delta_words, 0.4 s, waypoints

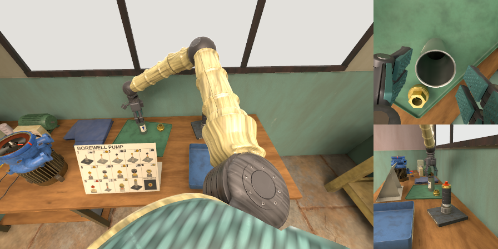R -331 694 753, 0 100 0, -27 0 96, 72. Base. Head -55 45. Camera 848, 0 71 70, 100 0 0

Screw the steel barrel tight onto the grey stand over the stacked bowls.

R left 1 down 49 near 1 tipaway 0 open 1 B500500500 E500500
